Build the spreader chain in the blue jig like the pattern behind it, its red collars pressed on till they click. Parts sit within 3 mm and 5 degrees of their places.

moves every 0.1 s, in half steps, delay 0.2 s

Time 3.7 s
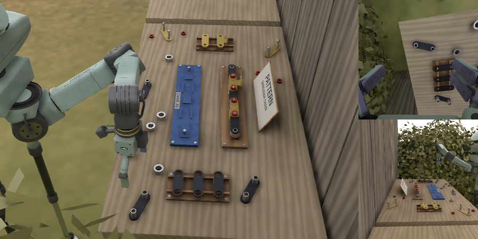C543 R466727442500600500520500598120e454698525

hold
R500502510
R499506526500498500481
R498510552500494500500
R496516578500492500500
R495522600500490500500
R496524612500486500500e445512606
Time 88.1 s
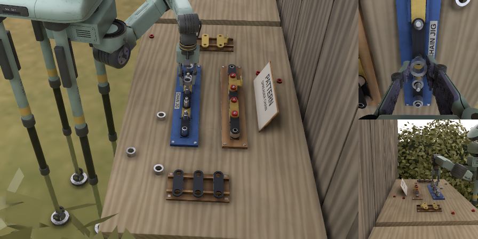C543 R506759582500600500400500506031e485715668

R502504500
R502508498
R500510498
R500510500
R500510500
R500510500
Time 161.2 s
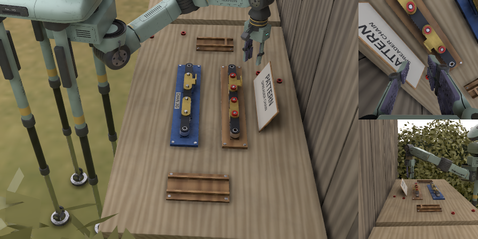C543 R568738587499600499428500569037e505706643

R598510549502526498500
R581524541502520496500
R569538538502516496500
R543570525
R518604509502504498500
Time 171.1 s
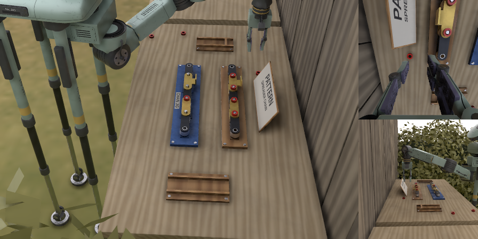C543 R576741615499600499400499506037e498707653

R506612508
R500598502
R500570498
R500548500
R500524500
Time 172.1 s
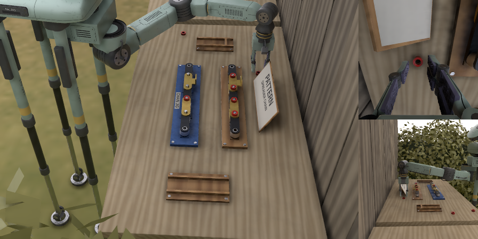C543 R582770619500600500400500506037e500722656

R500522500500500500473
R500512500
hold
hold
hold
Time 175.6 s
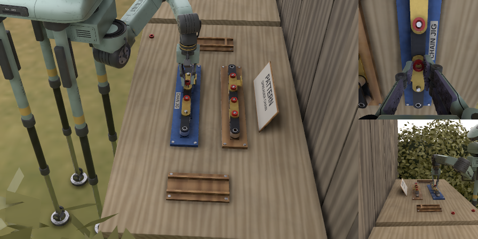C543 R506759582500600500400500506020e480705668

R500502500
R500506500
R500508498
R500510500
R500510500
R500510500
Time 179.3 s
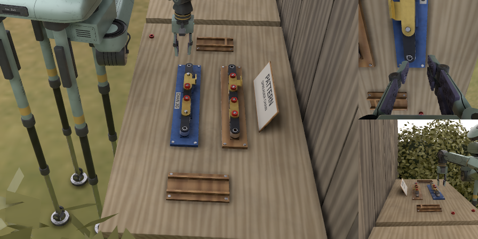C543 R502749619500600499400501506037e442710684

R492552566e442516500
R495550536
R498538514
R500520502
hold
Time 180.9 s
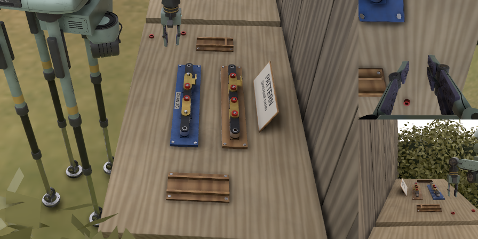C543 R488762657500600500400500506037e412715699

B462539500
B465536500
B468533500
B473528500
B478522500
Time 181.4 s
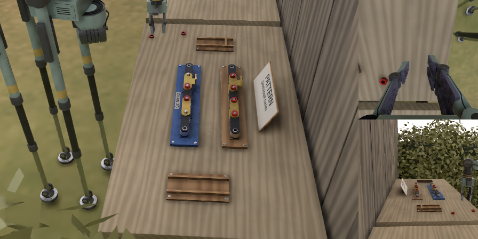C543 R472762682500600500400500506037e396715724

B484516500
B491509500
hold
hold
hold
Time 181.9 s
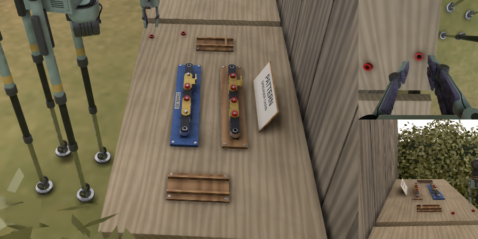C543 R465762693500600500400500506037e388715737

hold
hold
hold
R498516500
R498532502
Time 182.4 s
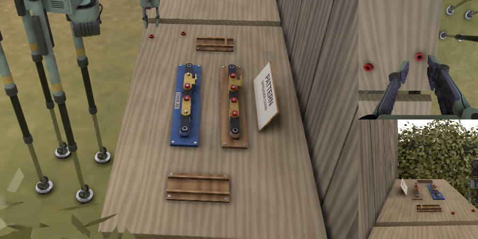C543 R465762692500600500400500506037e388715737

R498548502
R496558502
R496548502
R498530500500500500473
R500516498
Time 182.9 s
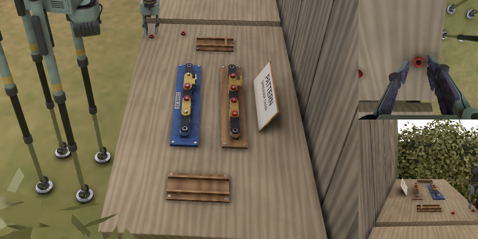C543 R465773693500600500400500506037e387720738

hold
hold
hold
hold
hold
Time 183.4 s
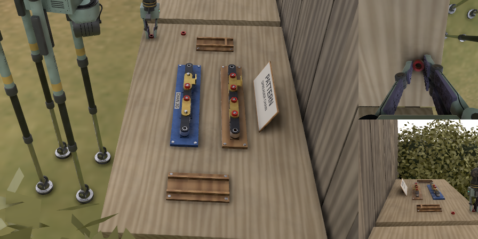C543 R465776693500600500400500506021e387722739

hold
R500496502
R500482500
R502464498
R506440490
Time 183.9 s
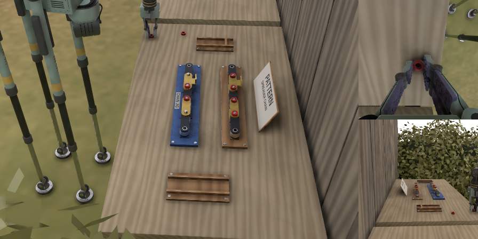C543 R465775693500600500400500506020e387722739

R511418476
R520414451
R534422427
R543442407e593430475
R547466396e611456474
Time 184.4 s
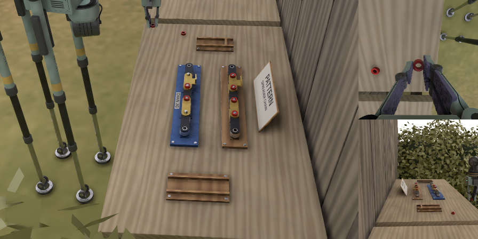C543 R468756685500600500400500506020e393712737

R551482390e627480474
R552494386e637496466
R552500388e631500456
R551500390e620496444
R550500388e622506434
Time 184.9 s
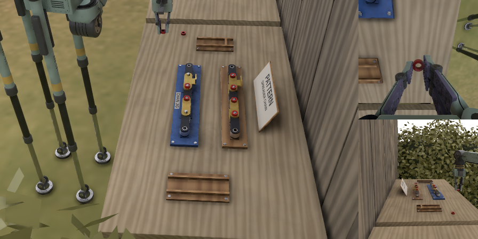C543 R482749656499600501400499506020e426701729

R551502390e610504424
R552502388e595494415
R552502386e597512409
R552502388e589518405
R551506392e571506404
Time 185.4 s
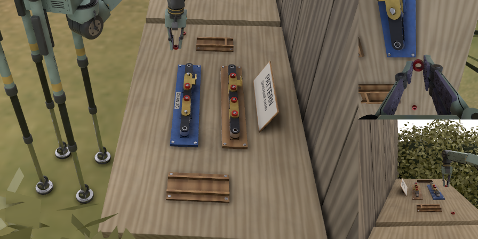C543 R496749625499600501400499506020e457700709

R541524413e552508422
R530542437
R517546469
R506540492
R500524502
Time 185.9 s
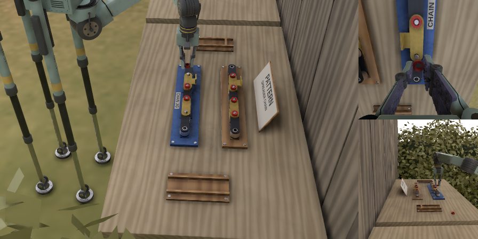C543 R506755601500600500400500506020e475704686

hold
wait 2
R502502500
R502504498
R502508498
R500510500
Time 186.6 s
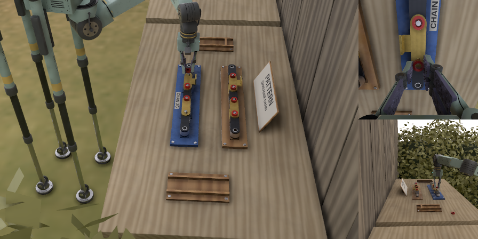C543 R507759601500600500400500506020e477706686

R500510500
R500510500
R500510500
R500512500
R500512500
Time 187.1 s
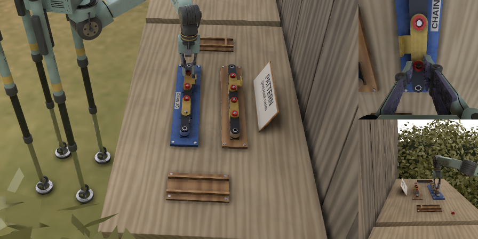C543 R507761601500600500400500506020e477707686

R500510500
R500514500
R500518500
R500520500
R500526500
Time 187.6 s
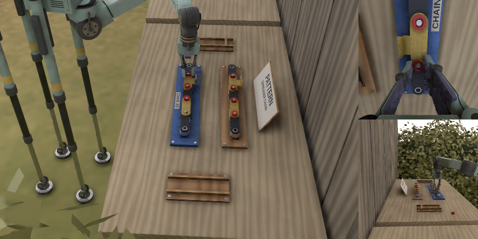C543 R507763601500600500400500506020e477708686

R500528500
R500526500
hold
hold
R500512500
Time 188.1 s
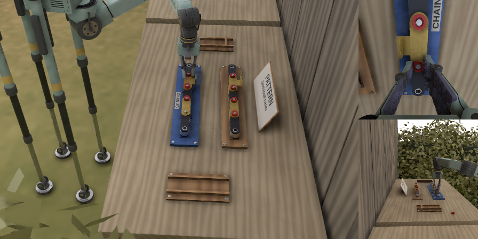C543 R507764601501600500400501506020e477709686

R500502500500502502510
R500500500
R500500500500500500500
hold
R500498500
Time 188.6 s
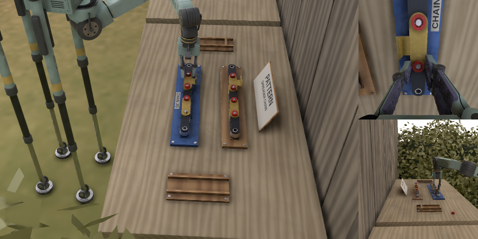C543 R507764601500600500400500507030e477709686

R500484500
R500466502
R500444510
R499432526502500500507
R498448564
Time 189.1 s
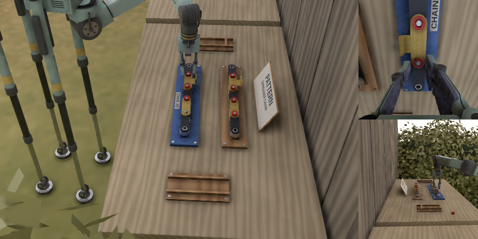C543 R507759601500600500400500507030e477707686

R495478600500500500500
R496496620
R494500620
R496500620
R496502620
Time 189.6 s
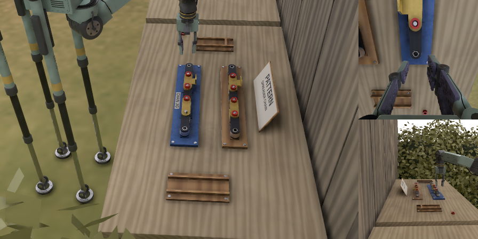C543 R506749625501600500400501506037e467704701

R496502622
R494500622
R494500620e426508552
R496502618e419490543
R496504620e423496538
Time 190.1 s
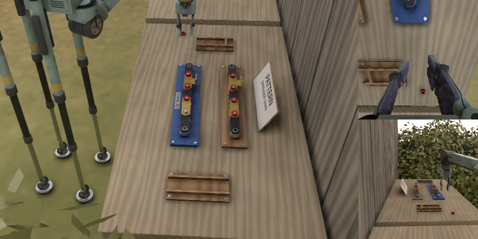C543 R505749658500600500400500506037e448710722

R496510620
R496530614e439518530
R495550602e441506522
R496566574e457514517
R499576546
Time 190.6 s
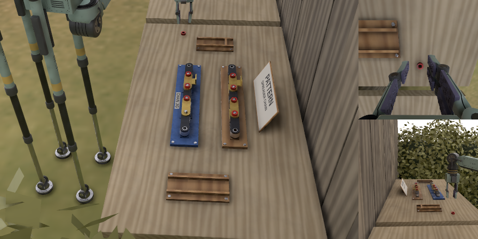C543 R504753687500600499400500506037e428712733

R501566520
R500544506
R500520500
hold
R500500500
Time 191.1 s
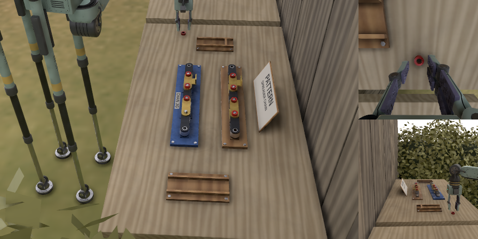C543 R503770699500600500400500506037e421718736

hold
R500502500
R498512498
R496524498
R498526500
R500522500500498500473
R500512500
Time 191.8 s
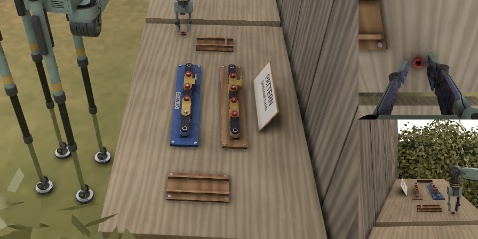C543 R503772699500600500400500506037e421720737

hold
hold
hold
hold
hold
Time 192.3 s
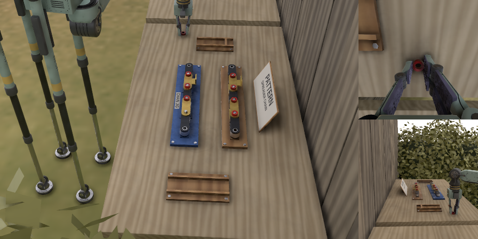C543 R503776699500600500400500506021e421721737

hold
R500498500
R500484500
R500464496
R499436482
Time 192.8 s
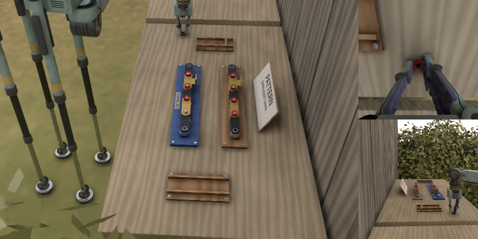C543 R503776699500600500400500506020e421721737

R501420462
R502422430
R501442402
R500466384
R502486378
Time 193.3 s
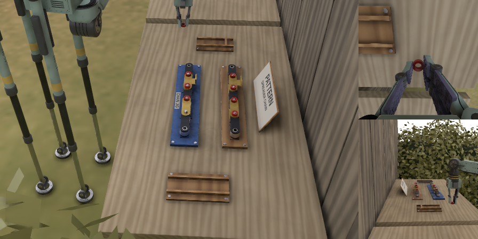C543 R503759690500600500400500506020e425712734

R502496376
R500500374
R500500372
R500500372e584504441
R502500374e586512435
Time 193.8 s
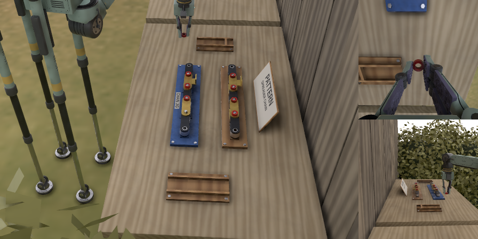C543 R503754657500600501400500506020e443704723

R502502376
R502500374
R502500374e571504412
R502500376e571520408
R502500374e563514400
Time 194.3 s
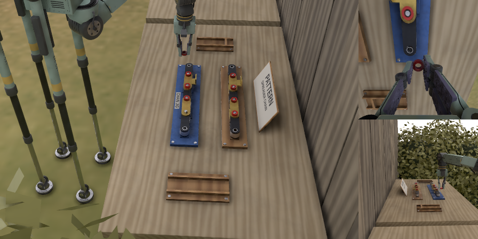C543 R503754622500600501400500506020e465702702

R502500376e547498394
R500500376
R500500374
R502500374
R502500376
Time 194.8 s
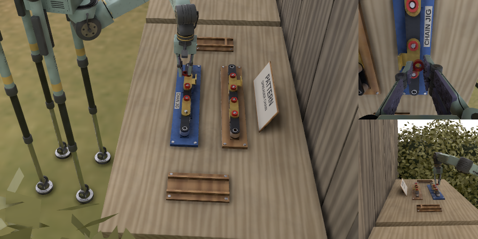C543 R503754587499600501400499506020e480704673

R502500378
R502506386
R503512402
R504520438
R505526468
